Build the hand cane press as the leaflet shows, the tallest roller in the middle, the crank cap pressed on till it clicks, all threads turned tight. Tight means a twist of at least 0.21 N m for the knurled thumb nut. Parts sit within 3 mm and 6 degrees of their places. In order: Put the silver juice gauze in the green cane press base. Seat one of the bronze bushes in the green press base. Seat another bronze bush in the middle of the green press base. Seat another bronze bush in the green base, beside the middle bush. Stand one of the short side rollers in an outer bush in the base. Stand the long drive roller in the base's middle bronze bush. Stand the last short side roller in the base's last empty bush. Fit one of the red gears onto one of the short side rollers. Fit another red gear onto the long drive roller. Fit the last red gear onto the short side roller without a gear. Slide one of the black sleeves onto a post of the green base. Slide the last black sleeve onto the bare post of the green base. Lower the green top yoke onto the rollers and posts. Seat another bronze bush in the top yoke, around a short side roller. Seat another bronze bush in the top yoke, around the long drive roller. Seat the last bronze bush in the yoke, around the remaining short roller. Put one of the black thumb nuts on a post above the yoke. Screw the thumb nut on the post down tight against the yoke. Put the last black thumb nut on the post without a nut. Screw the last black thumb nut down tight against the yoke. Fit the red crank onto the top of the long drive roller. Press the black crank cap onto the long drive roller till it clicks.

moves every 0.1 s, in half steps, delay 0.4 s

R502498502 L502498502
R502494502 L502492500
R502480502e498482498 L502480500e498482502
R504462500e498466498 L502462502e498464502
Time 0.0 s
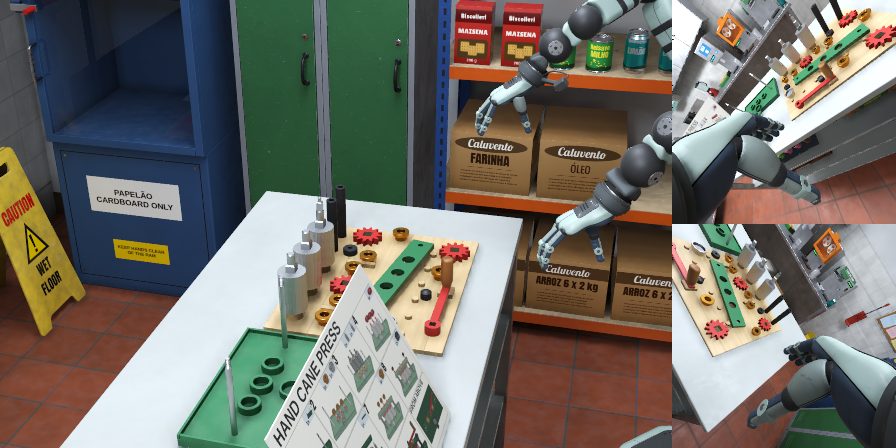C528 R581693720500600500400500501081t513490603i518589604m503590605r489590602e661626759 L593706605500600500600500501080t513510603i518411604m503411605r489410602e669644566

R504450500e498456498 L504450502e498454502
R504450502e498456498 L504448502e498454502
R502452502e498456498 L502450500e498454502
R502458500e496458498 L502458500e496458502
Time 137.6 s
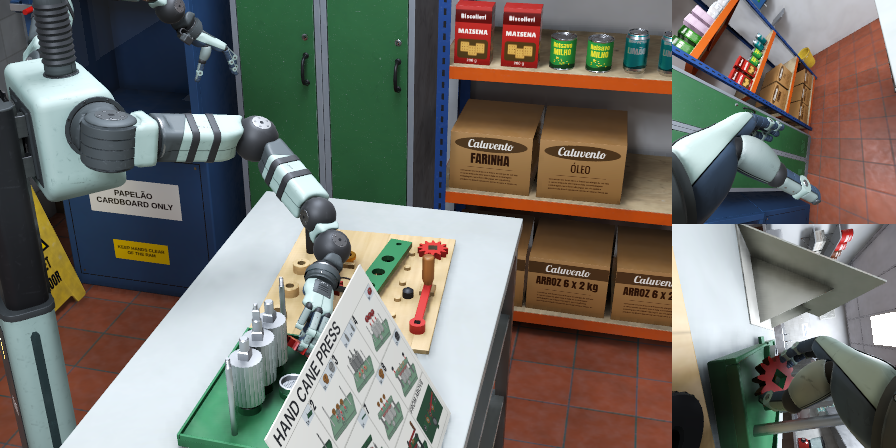C528 R476740595453575453519457412040t513511605i520563605m505566605r492534551e452682691 L419690815499600500413499450080t513510603i518411604m503411605r489410602e333628812

R518438520511486496500t501523495i499489498m499489497
R515432519519476494500t501525495i498488498m499488497r500501499
R510432515523470492500t501528493i498487497m499487496
R506438511525468491500e486440519
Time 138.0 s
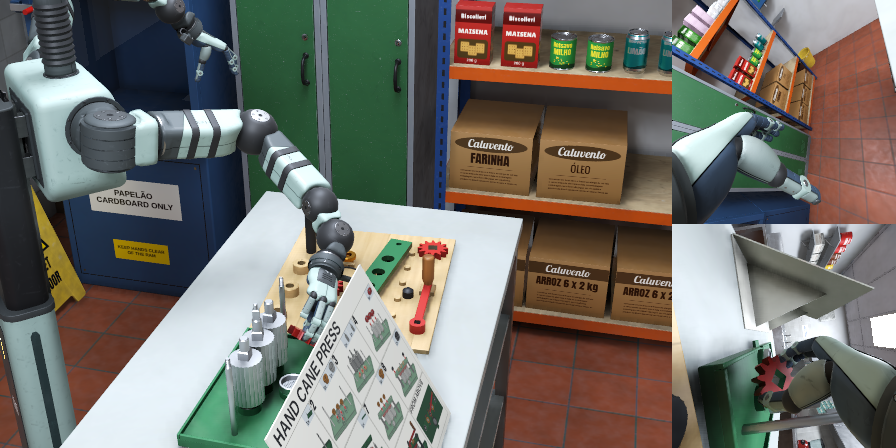C528 R479734598455576453520458412041t513511605i520563605m506566605r492535548e451679693 L419690815499600500413499450080t513510603i518411604m503411605r489410602e333628812

R503448505527466492500e490442510
R501454502527464492500
R500458500526464490500
R500456500526466490500
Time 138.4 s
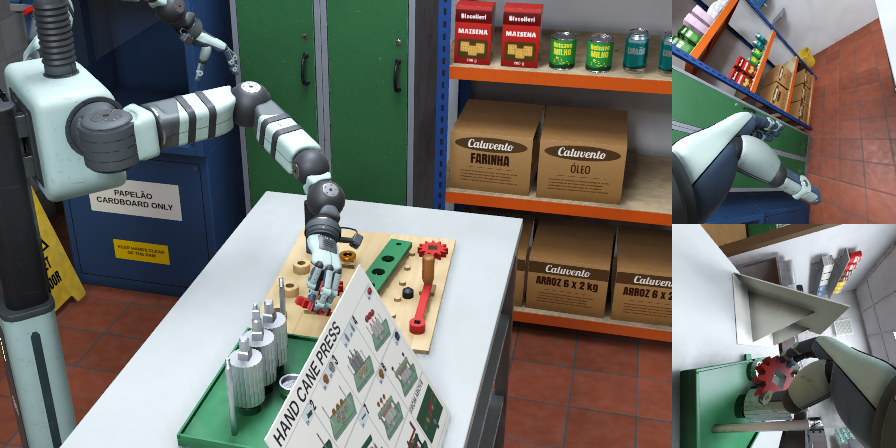C528 R482721602466584457534469411040t513511604i519563605m505565605r492536547e449667699 L419690815499600500413499450080t513510603i518411604m503411605r489410602e333628812

R496460497527466492500
R493462495527466492500
R488464491526466490500
R481468486526464490500e503424418
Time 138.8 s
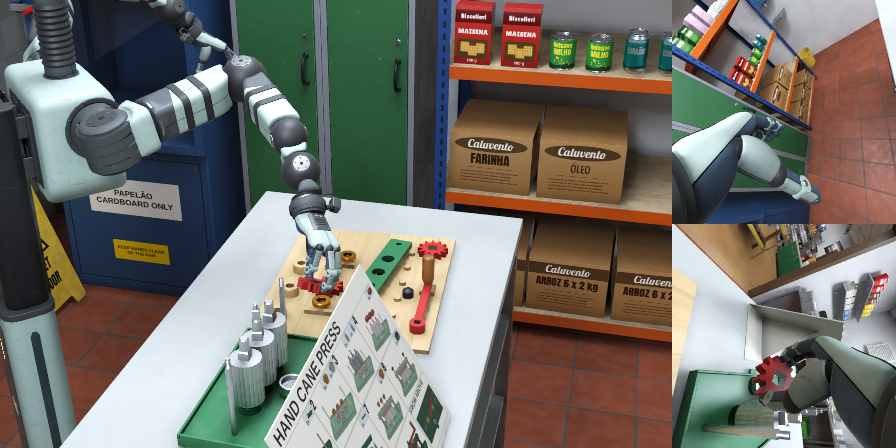C528 R484712603482593468555483419040t513512604i519563605m505565605r492536547e447654699 L419690815499600500413499450080t513510603i518411604m503411605r489410602e333628812

R469478476526466493500e501426399
R451488465524468494500e494430378
R441500459521472493500
R436508455517478493500
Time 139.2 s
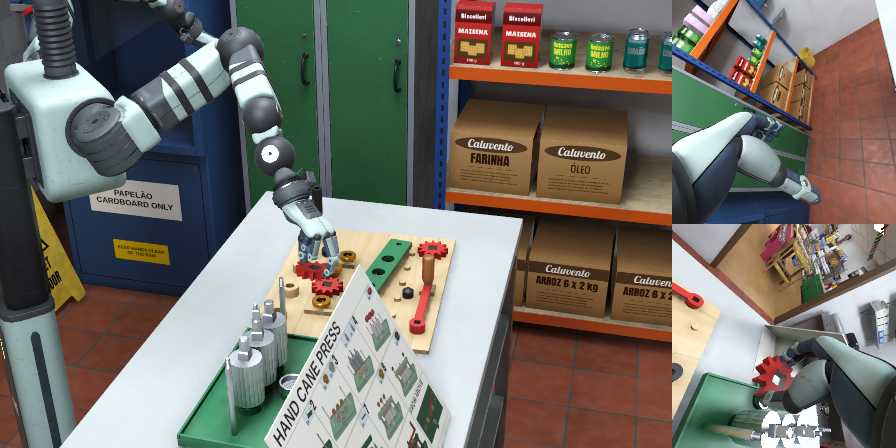C528 R482704602495599484574493433040t513512604i519563605m505565605r492536547e448636688 L419690815499600500413499450080t513510603i518411604m503411605r489410602e333628812

R438516459513482495500
R447524465510484497500
R462520477508490498500
R482510492
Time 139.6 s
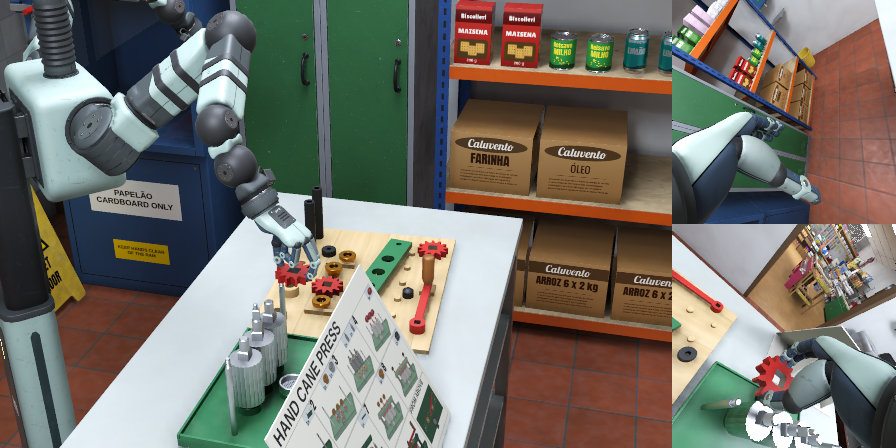C528 R473703596502600500586499450040t513512604i519563605m505565605r492536547e446622663 L419690815499600500413499450080t513510603i518411604m503411605r489410602e333628812

R495500498
hold
hold
hold
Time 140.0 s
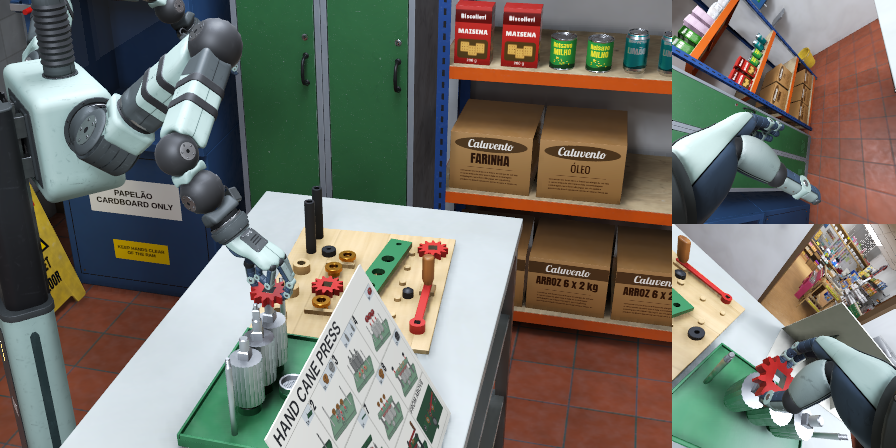C528 R463707589504600508591500458040t512512604i519563605m505565605r492536547e442618642 L419690815499600500413500450080t513510603i518411604m503411605r489410602e333628812

hold
hold
hold
hold
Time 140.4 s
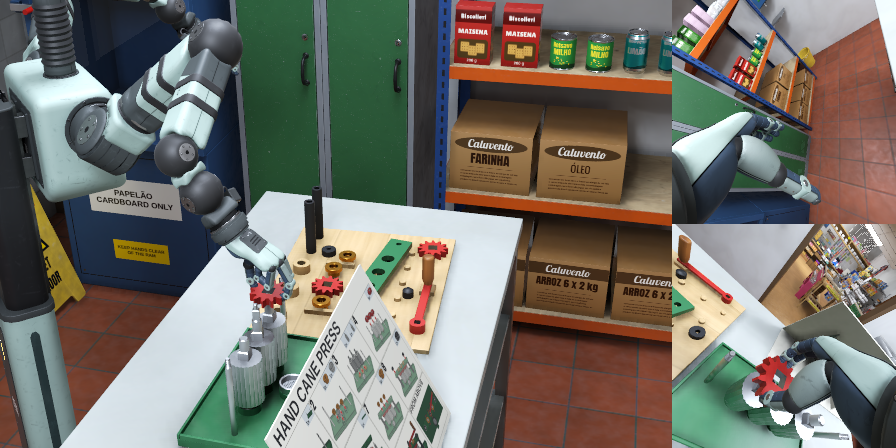C528 R463707589503600508591500458040t512512604i519563605m505565605r492536547e442619641 L419690815499600500413499450080t513510603i518411604m503411605r489410602e333628812

R496498502494502501500
R496500500488502502500
R498500501490502503500
R498500501
hold
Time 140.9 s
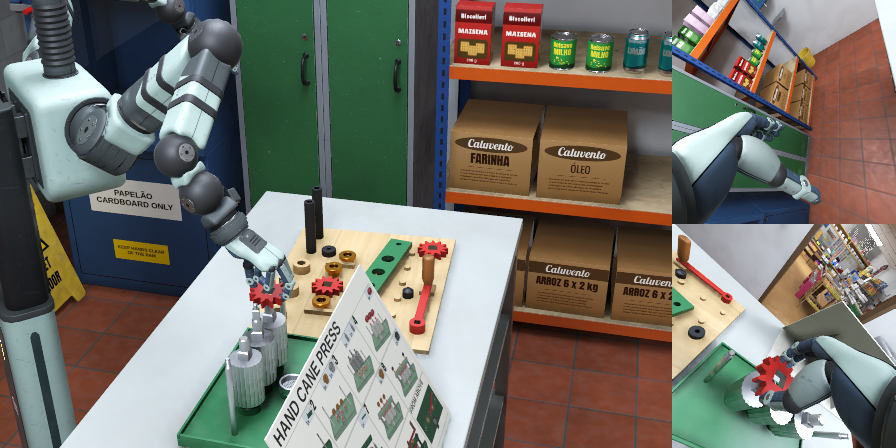C528 R463707589503600508591500458040t512512604i519563605m505565605r492536547e442619641 L419690815499600500413500450080t513510603i518411604m503411605r489410602e333628812

hold
hold
hold
hold
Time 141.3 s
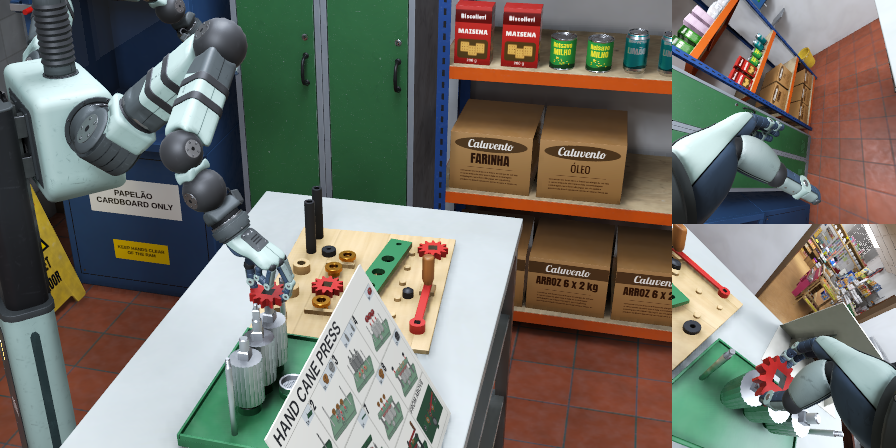C528 R463708589502600502590499456040t512512604i519563605m505565605r492536547e444619645 L419690815499600500413499450080t513510603i518411604m503411605r489410602e333628812

R499498503t503526494
hold
hold
hold
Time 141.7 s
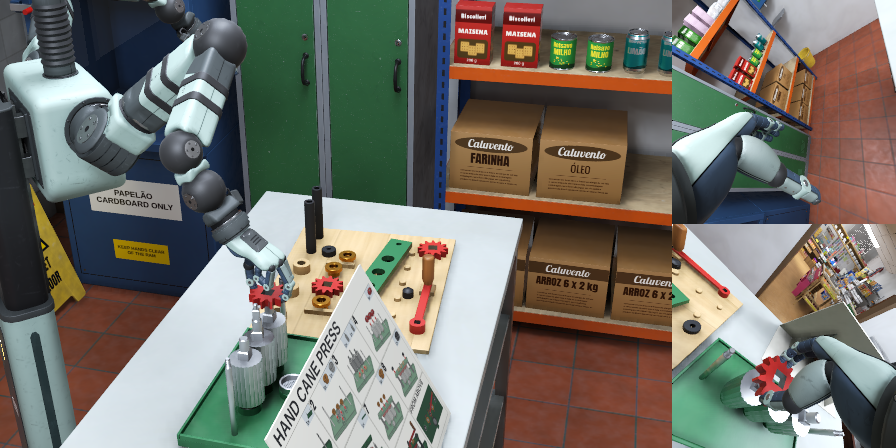C528 R463708589502600502590499456040t512512604i519563605m505565605r492536547e444619644 L419690815499600500413500450080t513510603i518411604m503411605r489410602e333628812

R495498498
R495500498
R496506497
R497516499
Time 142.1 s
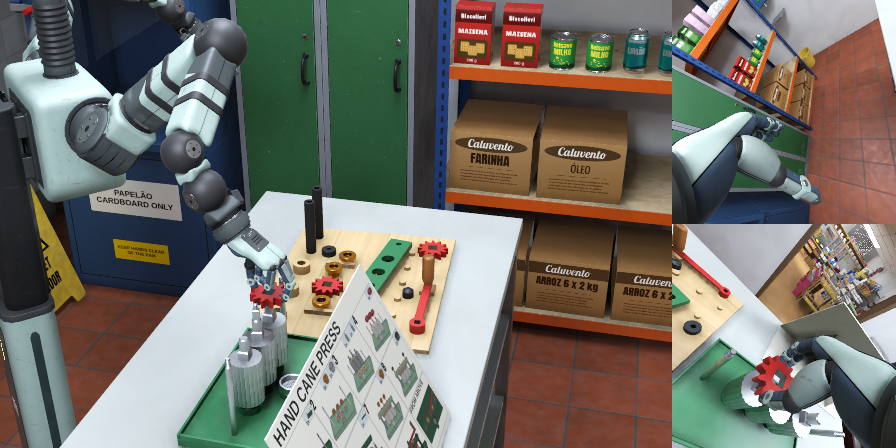C528 R463708589502600502590499456040t513512605i519563605m505565605r492536547e444619645 L419690815499600500413499450080t513510603i518411604m503411605r489410602e333628812

R497530499
R497540499
R497538499e516526484
R497528499
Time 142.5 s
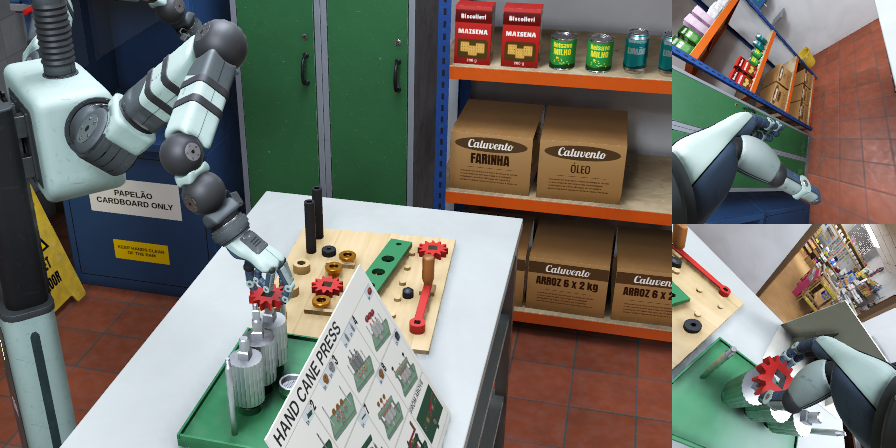C528 R463709589502600502590499456040t513512605i519563605m505565605r492536547e444620644 L419690815499600500413500450080t513510603i518411604m503411605r489410602e333628812

R496514500
R496502500t501527494m499487497
hold
hold
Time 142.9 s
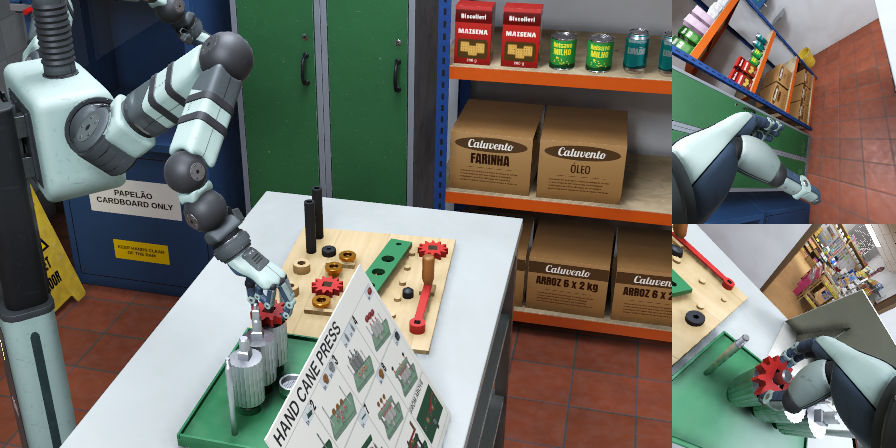C528 R463718589502600502590499456040t513512605i519563605m505565605r492536547e447624640 L419690815499600500413500450080t513510603i518411604m503411605r489410602e333628812

R497500499t500520496i500490498m500490497
Rt500507499i500497499m500497499
Rt500499500i500501500m500501500
hold
Ri500501500m500501500
Rt500499500i500501500
Rt500497500i500503500m500503500
